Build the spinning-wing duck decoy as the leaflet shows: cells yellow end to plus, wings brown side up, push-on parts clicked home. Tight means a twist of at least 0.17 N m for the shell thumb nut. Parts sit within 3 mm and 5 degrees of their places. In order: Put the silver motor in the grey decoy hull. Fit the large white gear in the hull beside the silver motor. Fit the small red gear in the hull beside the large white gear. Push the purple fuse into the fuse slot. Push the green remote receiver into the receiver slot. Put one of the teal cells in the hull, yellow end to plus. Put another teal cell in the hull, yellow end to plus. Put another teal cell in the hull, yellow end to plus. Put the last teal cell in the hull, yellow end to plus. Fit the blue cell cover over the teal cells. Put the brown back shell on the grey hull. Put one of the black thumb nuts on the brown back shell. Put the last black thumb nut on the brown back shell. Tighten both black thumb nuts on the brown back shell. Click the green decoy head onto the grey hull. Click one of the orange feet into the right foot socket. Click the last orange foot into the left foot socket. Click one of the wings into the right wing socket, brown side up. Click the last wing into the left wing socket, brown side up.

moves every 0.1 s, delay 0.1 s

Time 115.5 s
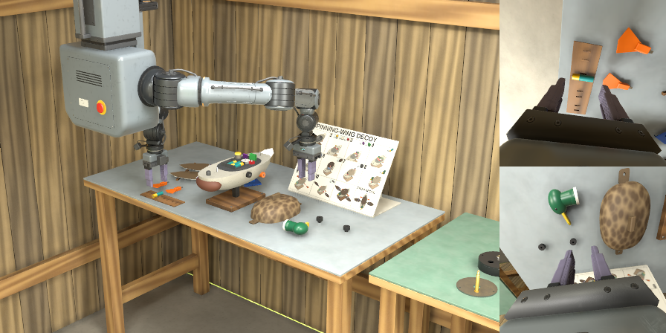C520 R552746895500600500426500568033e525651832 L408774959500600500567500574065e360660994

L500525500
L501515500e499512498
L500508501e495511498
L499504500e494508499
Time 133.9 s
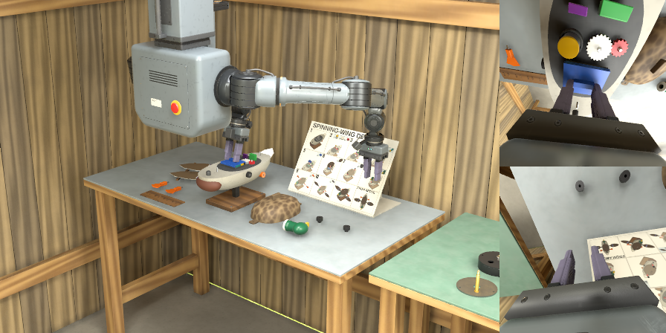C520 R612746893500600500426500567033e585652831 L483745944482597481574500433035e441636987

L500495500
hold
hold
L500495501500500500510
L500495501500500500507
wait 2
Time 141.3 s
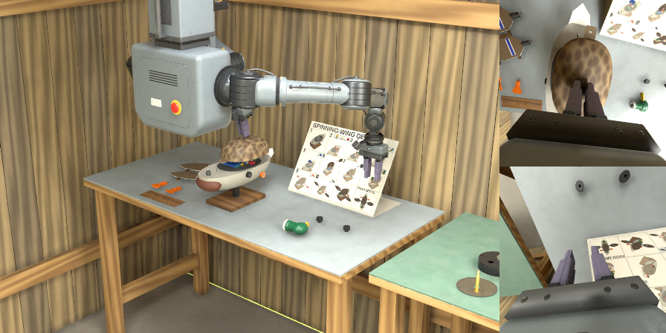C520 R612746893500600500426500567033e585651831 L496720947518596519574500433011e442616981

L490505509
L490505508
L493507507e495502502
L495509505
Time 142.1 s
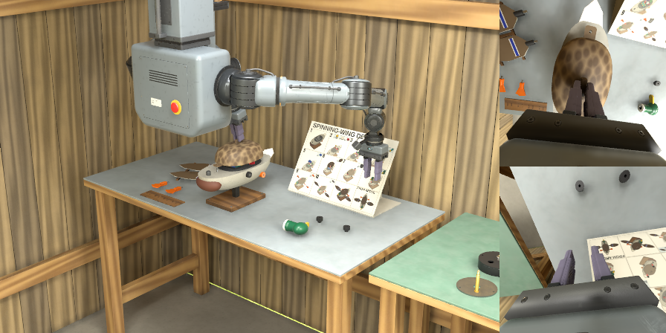C520 R612746894500600500426500567033e585651831 L491727952517597519574500433011e437621985

L500504500
L500504500
L500503500
hold
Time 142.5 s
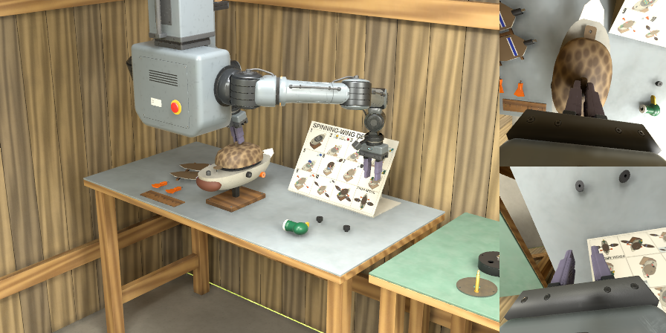C520 R612746894500600500426500567033e585651831 L490729952517597519574500433011e438622985

hold
L500503500
L500507500
L500508500
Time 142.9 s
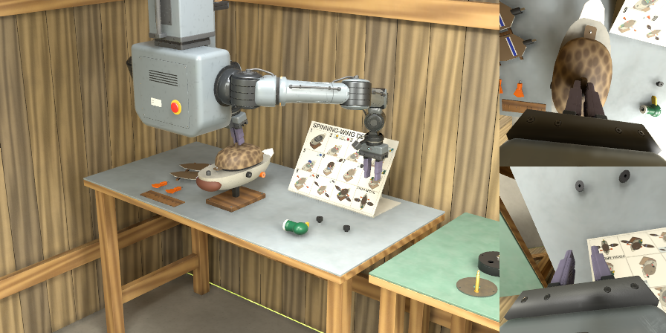C520 R612746894500600500426500567033e585651831 L490731952517597519574500433011e438623985

L500507500
L500504500
hold
hold
R489503500500499500500 L500503500500500501510
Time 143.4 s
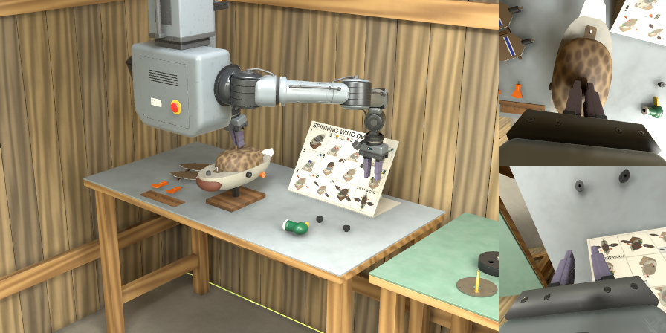C520 R612746894500600500426500567033e585651831 L491732952517597519574500433011e439624985

R476508499500498500514 L500503500500500501507
R465515499500496500500
R459521499500494500500
R456525499500492500500
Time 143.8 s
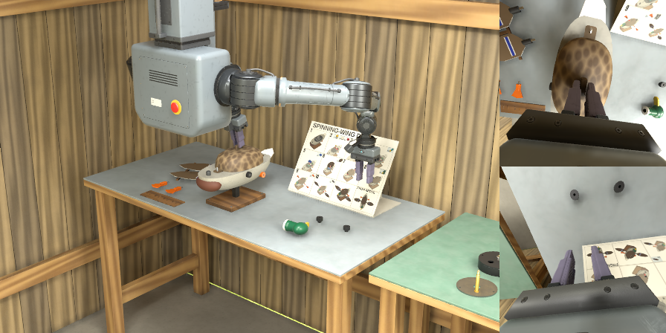C520 R602749893500600500424500565033e585653828 L491733952517597520574501433021e439624985

R456526499500491500500
R457526499500491500500
R457527499500492501500 L500498500
R458528499500493501500e497515510 L499490499
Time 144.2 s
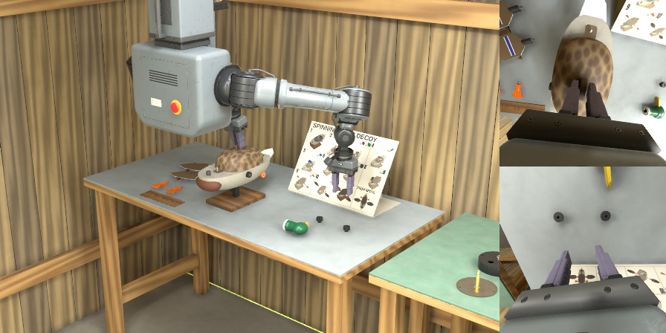C520 R583761893501600500416501554047e584659828 L491733952516597519574501433018e439625985

R460528499500493500500e497514511 L498483498
R470523500e497513509 L498479498
R483517499e497511505 L499480500
R493508500e499504501 L503487510
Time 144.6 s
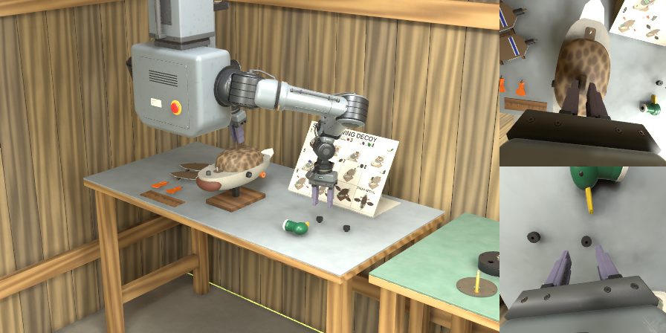C520 R565773893500600500411500546047e582667832 L490725951517597519574501433018e436619984

L503495521499500501500
R500500500 L494501531497499502500
L482505538496499503500e461505511
L473509537496500504500
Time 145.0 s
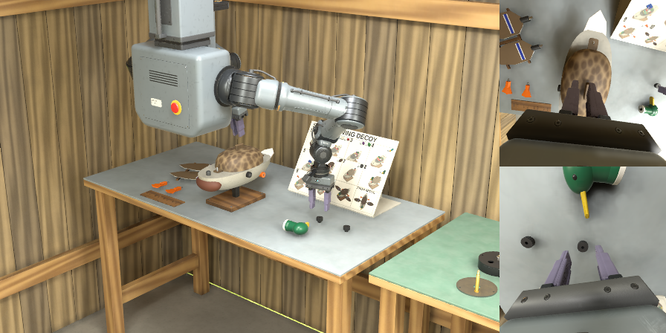C520 R564775893500600500411500546047e582667833 L489723960515597518574501433018e429619987

R500500500500499500500 L469511534495501505500e455516511
L465514530494500505500e456523509
L463516528495500505500e458522506
L463518526495500505500e462522503
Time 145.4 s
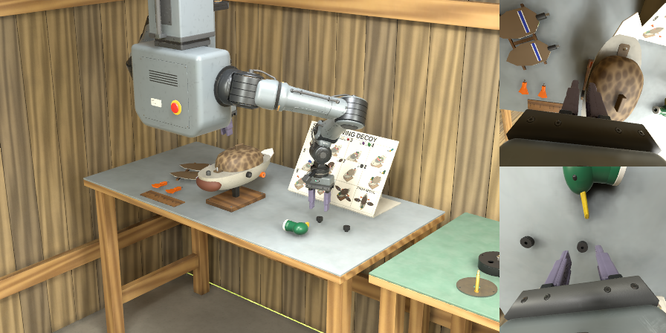C520 R564775893500600500411500546047e582667833 L474729977507599509574500433018e405628992

L463520524495500504500e466521500
L464524521496500504500e470520499
L468526519497500503500e477523498
L479523513498500502500e485518499
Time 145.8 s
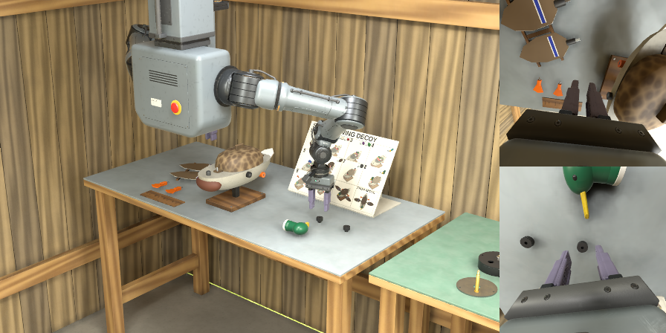C520 R564775893500600500411500546047e582667833 L460737986502600502574500433018e394635992

L489518506e495512499
L496510502
hold
L501499501
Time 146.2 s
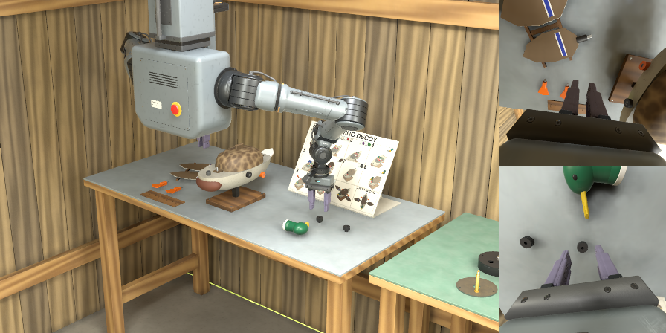C520 R564775892500600500411500545047e583668832 L453746989500600500574500433018e389641991

hold
R500500500
hold
R501507501
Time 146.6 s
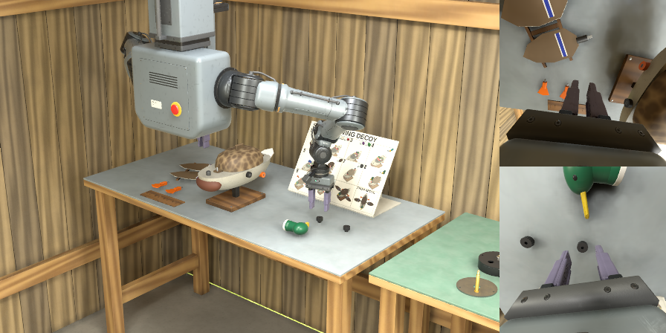C520 R564775893500600500411500545047e583668832 L453745990500600500574500433018e389641991

R502521501
R502525501
R501519501
R500511500
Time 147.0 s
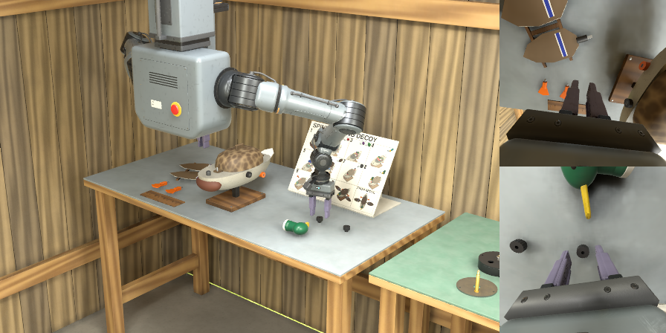C520 R565783893500600500411500546047e581671834 L453745990500600500574500433018e389641991

R500506499500501500500
R500503500
hold
hold
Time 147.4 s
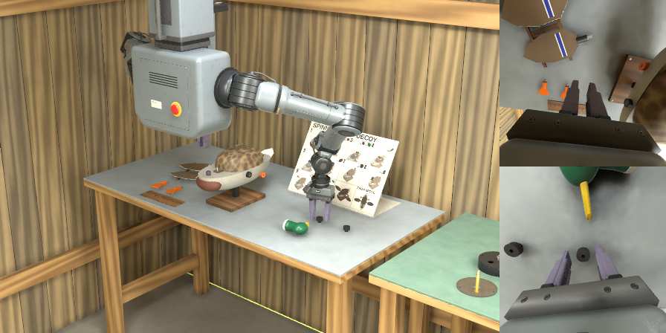C520 R565785893500600500411500546047e581673835 L453745990500600500574500433018e389641991

R500500500500500500460
R500500500500500500460
R500500500500500500460
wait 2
R500500500500500500467
hold
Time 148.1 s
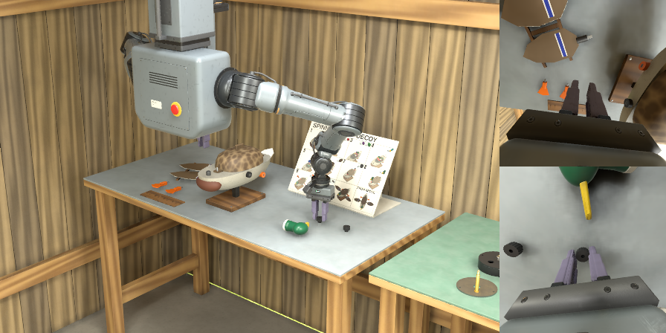C520 R565785893500600500411500546024e581673835 L453745990500600500574500433018e389641991

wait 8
R499500499
hold
R500500500
hold
R500499500
R500496500
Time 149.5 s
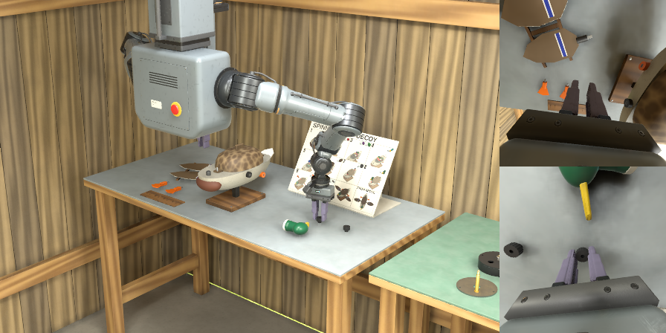C520 R565785893500600500411500546024e581673835 L453745990500600500574500433018e389641991

R500492501
R496487509
R492482518
R487477529500501500500e499491524
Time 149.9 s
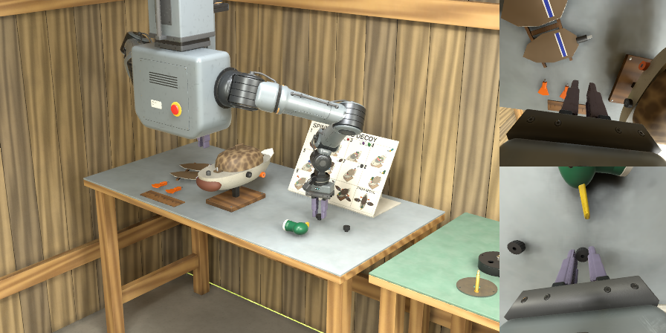C520 R564782894500600500411500546024e581672835 L454745990500600500574500433018e389641991

R483474536500503500500e497491531
R481472540500503500500e494493536
R481473540500503500500e492492537
R481474540500504500500
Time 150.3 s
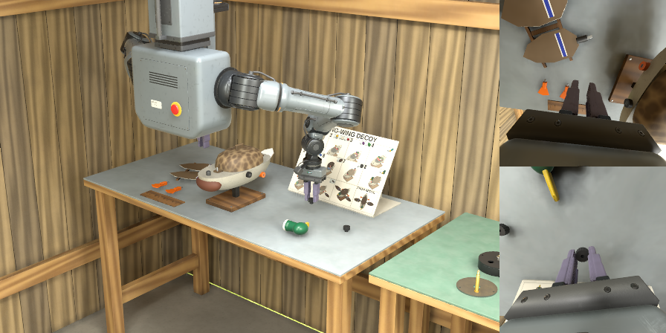C520 R556769912500600500413500549024e579667852 L453745990500600500574500433018e389641991

R480474541500504500500
R479474540500504501500
R479475540500505500500e483481541
R478476540500505500500e480476543
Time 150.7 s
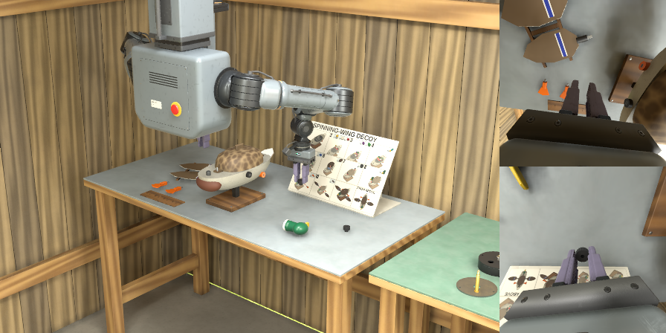C520 R548759927499600500416499554024e574665864 L453745990500600500574500433018e389641991

R478475541500504500500e477476540
R478476540500504500500e474478538
R477477541500504500500e470477536
R476479540500504500500e467481536
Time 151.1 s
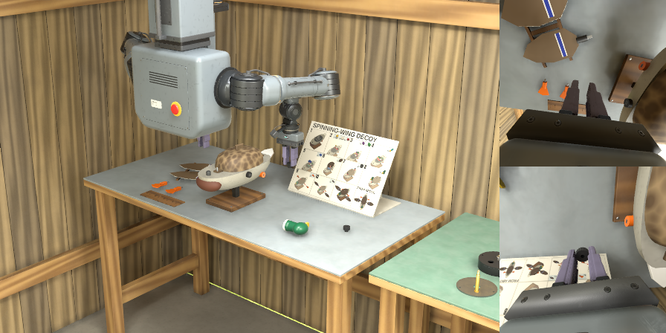C520 R537747948500600500421500561024e561652886 L454745990500600500574500433018e389641991

R474479540500504500500e462482532
R472481540500504500500e458484533
R471484539501503500500e454490530
R466492535501503500500e452499527 Le501499499
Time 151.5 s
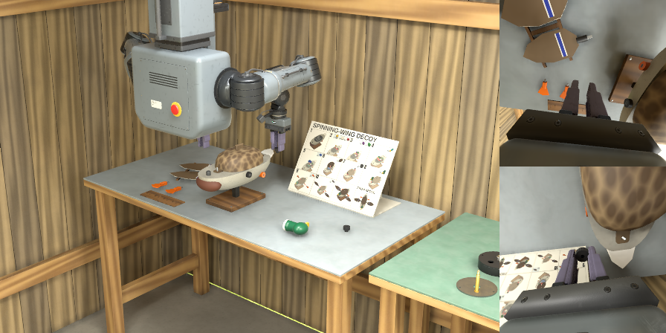C520 R527739963499600499424500565024e547646897 L454745990500600500574500433018e389641991

R464501528
R471509513
R484510502
R494509498
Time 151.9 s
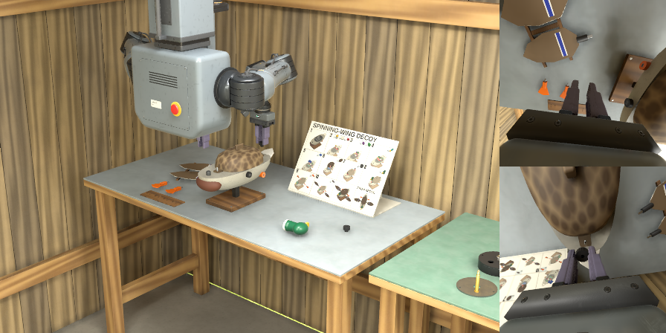C520 R512739975499600500426500567024e529649907 L453745990500600500574500433018e389640991

hold
R500500500500501500500
hold
hold
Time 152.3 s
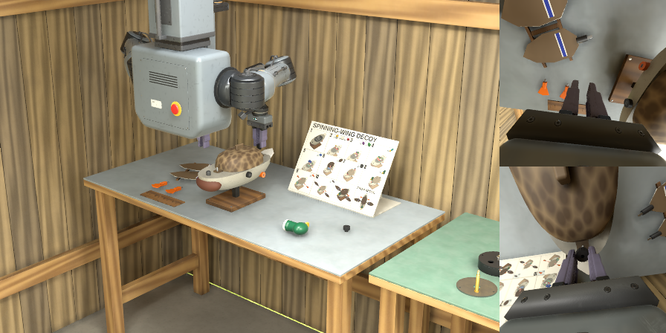C520 R511740975499600500426499568024e529649907 L454745990500600500574500433018e389640991

R501502501500499500500
R501504501500499499500
R500504501
R499504500
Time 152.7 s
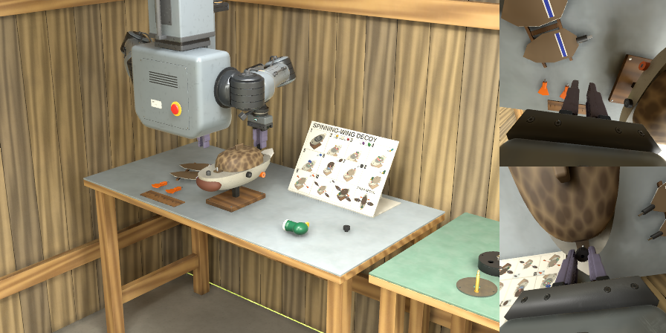C520 R511741975500600500426500567024e528650907 L454745990500600500574500433018e389640991

R500506500
R500508500
R500509500
R500510499
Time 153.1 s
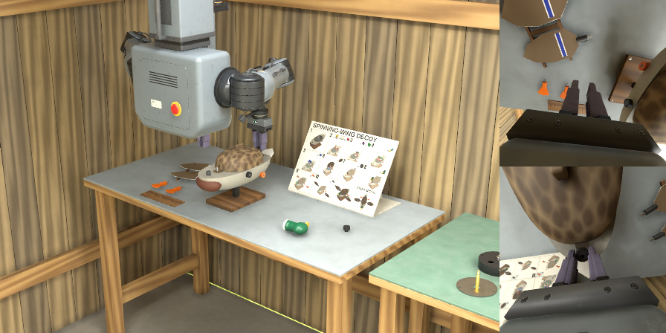C520 R511744975500600500426500567024e527651907 L453745990500600500574500433018e389640991

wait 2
R499502498
hold
R499502498499500500510
R499502498499500500507
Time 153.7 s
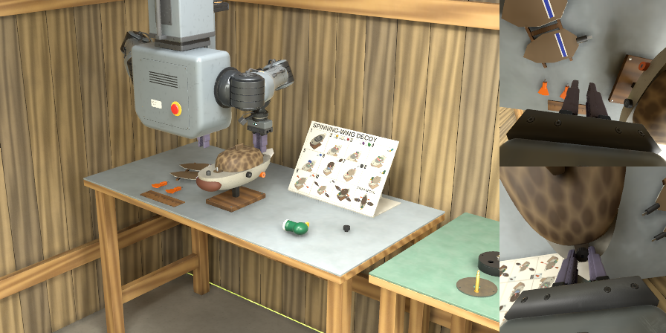C520 R511746975500600501426500567023e527653907 L454745990500600500574500433018e389640991

hold
hold
hold
hold
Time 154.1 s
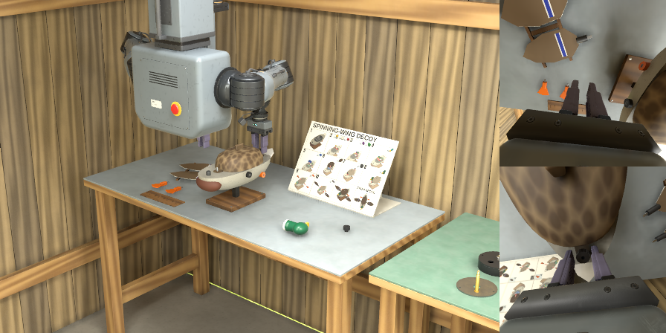C520 R511746975500600500426500567030e526653907 L453745990500600500574500433018e389640991

R501498500
R500490500
R500482500
R501479500
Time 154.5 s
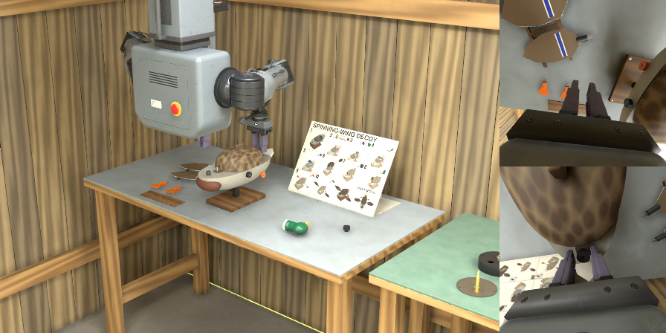C520 R511743975500600500426500567030e528651907 L453745990500600500574500433018e389640991

R502480500
R512489499500499500500
R523498497500496500500
R533506484500488500500e531493486
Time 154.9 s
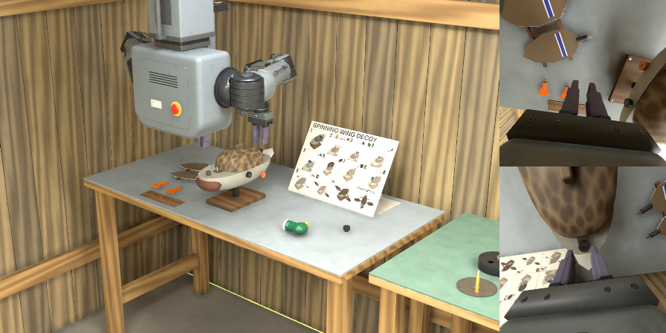C520 R513737975501600500425500567030e530647906 L453745990500600500574500433018e389640991

R537511470500480500517
R537513461500474500500
R534513461500470501500
R532514460499468501500
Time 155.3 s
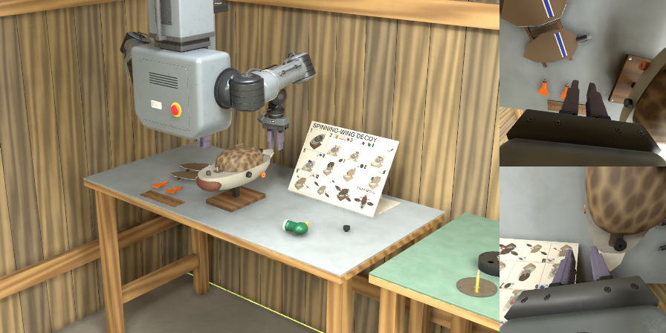C520 R529741963501600500410501543030e547645897 L454745990500600500574500433018e389641991

R531514460499467500500e533492471
R528514461500466500500e529490471
R527513461500466500500e525491472
R526513462499467500500e521493474
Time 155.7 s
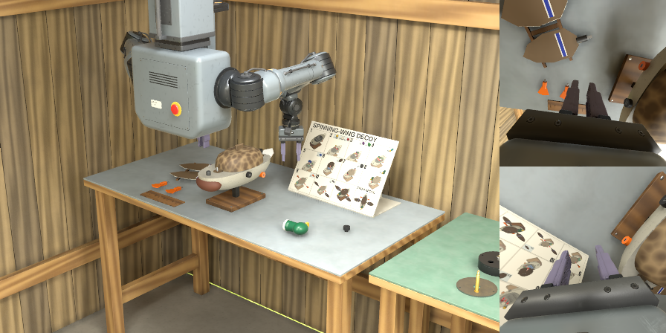C520 R542747946500600500400500494047e562642884 L454745990500600500574500433018e389640991

R525513463500467500500e517492476
R524513463500466500500e519497472
R525512463500466500500e521505467
R524513462499466500500e521513464
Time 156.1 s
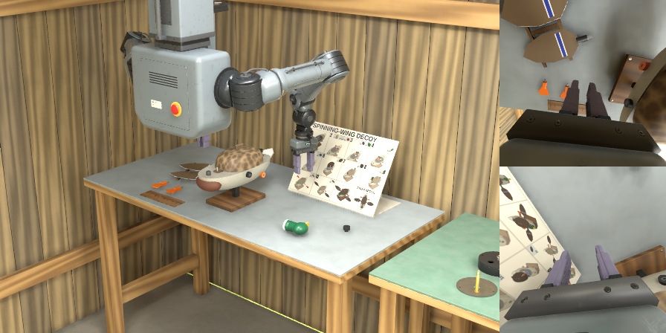C520 R554753929500600500417500445047e572639872 L453745990500600500574500433018e389640991

R524514461499466500500e520516461
R524514461500466501500e519519456
R525515460500466500500e516519454 Le501501500
R526515458500467500500e512517456
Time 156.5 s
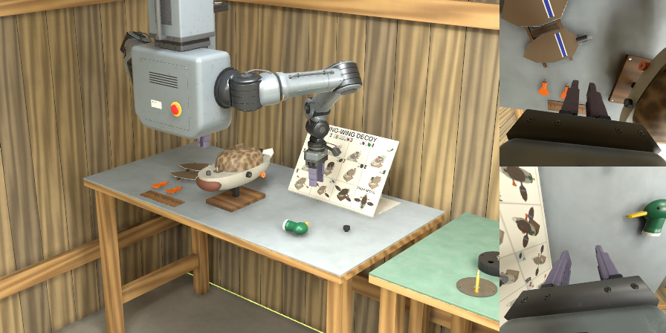C520 R564759912500600500455500410047e581646854 L454745990500600500574500433018e389640991

R526516457500467500500e509514456
R526516456500469500500e505512455
R526517455500471500500e503509457
R527517456500476500500e500511457
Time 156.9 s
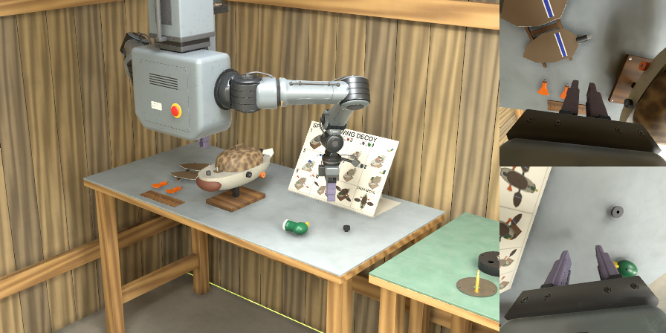C520 R576766892500600500504500400047e585652834 L453745989500600500574500433018e389641991

R524518457500482500500e498512461
R518514468500490500500e498505474
R512511480e499502488
R506506491
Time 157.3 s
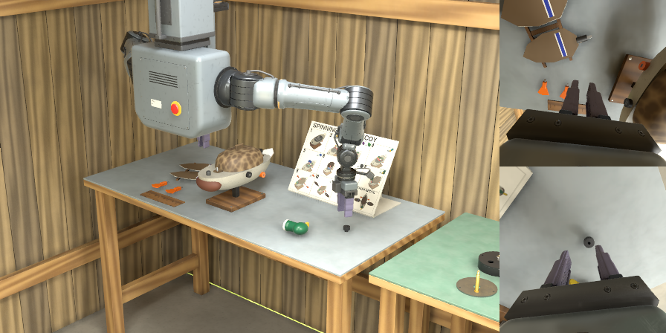C520 R587774874500600500531500405047e584656817 L454746990500600500574500433018e389641991

hold
R500500500
hold
hold
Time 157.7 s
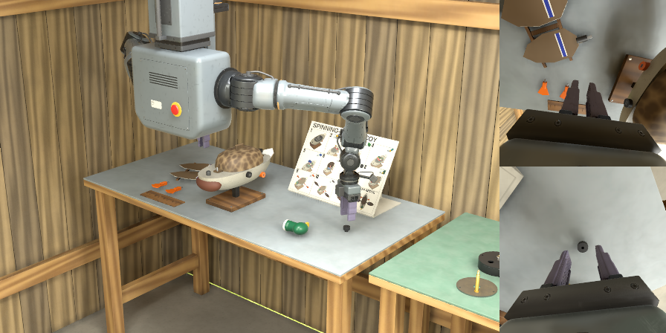C520 R588775872500600500531500405047e584656817 L453745990500600500574500433018e389641991

hold
R499514501e499511502
R497526501500501500500e498519506
R496524500e498516505
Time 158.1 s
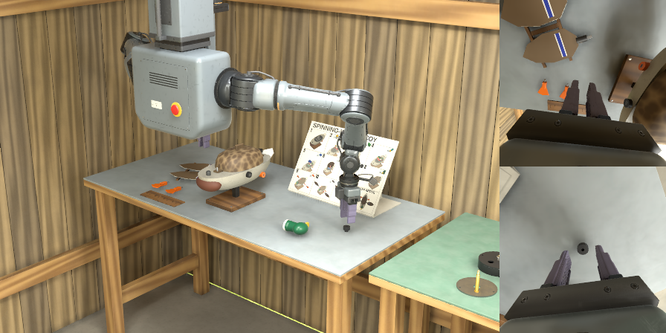C520 R587779872500600499531500405047e584658818 L454745990500600500574500433018e389641991

R500515501e499508505
R501508500e499505501
R500504500e499503500
hold
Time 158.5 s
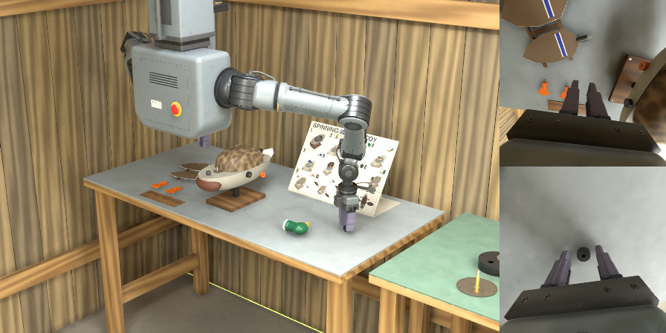C520 R587785872500600499530499405047e583664820 L453745990500600500574500433018e389640991

hold
hold
R500500500501500500460
R500500500501500500460
R500500499500500500460
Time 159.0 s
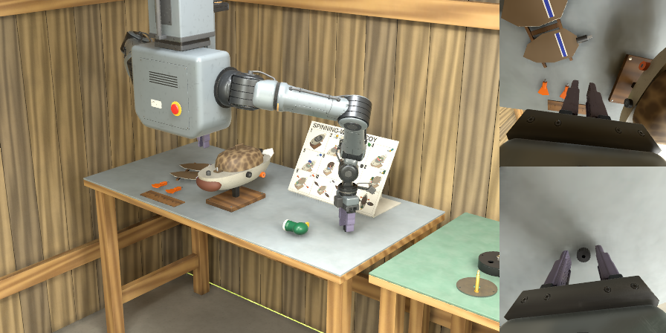C520 R587785873500600500530500405047e583663820 L453745990500600500574500433018e389640991

R500500500500500500460
R500500500500500500470
hold
hold
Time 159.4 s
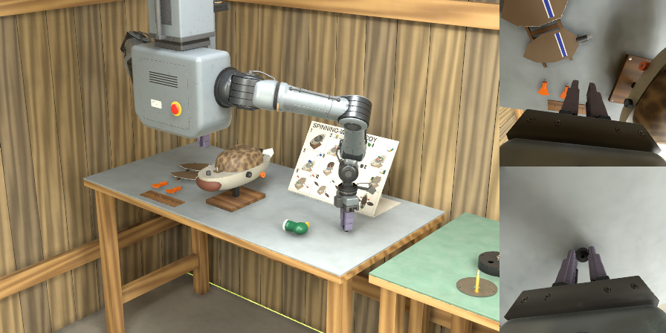C520 R587785872500600500530500405023e583663819 L453745990500600500574500433018e389640991

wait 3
R500496500
R498492501
R490488504
R479485507
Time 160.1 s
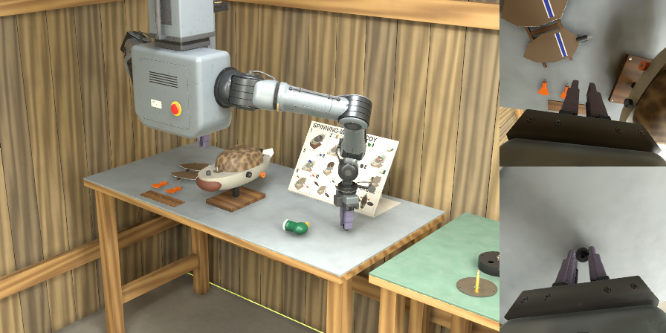C520 R587783873500600500530500405023e583663819 L453745990500600500574500433018e389640991

R467483512
R458481515e502495510
R454479517e502495517
R454480517e502496519
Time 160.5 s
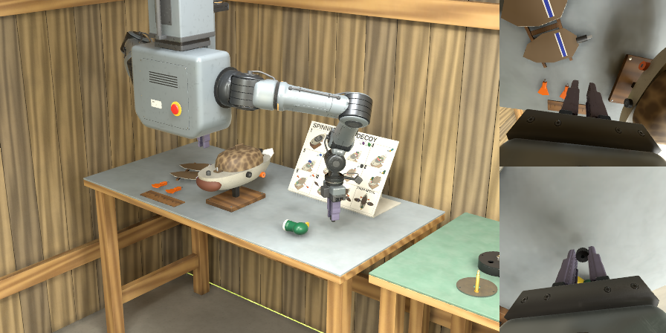C520 R573776877500600501530500405023e584661820 L453745990500600500574500433018e389640991

R454481517500499500500
R454481517499497500500
R453481517499495501500
R453481519500493501500
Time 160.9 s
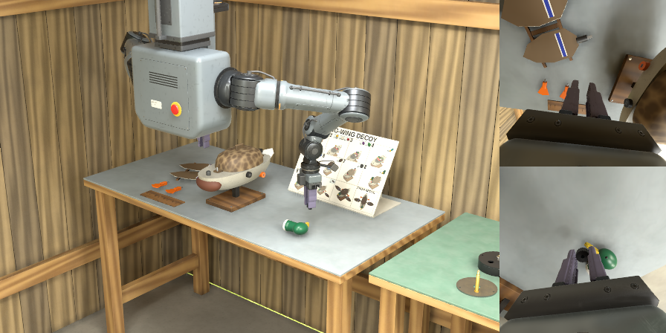C520 R550766886500600500533500406023e584660834 L453745990500600500574500433018e389640991

R453482518500492500500e494496544
R454482519500492500500
R454482519500491500500
R453483519500491500500e481488555
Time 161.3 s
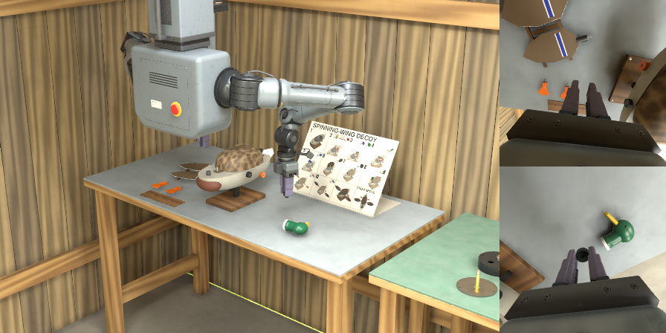C520 R532759893500600500543500410023e581659849 L453745990500600500574500433018e389641991

R453483520500490500500e477480557
R454482520499490500500e470476557
R454483520499491501500e467481550
R454484520500491501500e465485544
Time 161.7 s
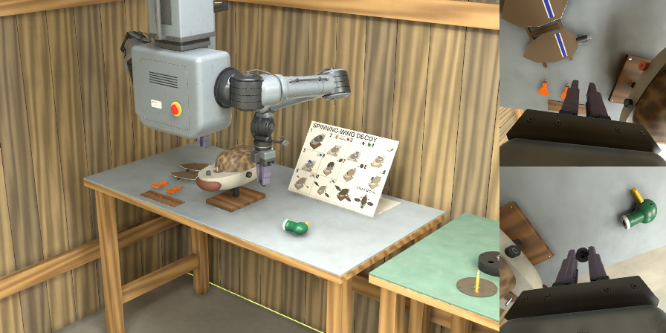C520 R511751902501600500556500417023e571651874 L454745990500600500574500433018e389641991

R454484522500491500500e462479542
R454485523500491500500e459482538
R455486524500492500500e460488532
R456487524500493501500
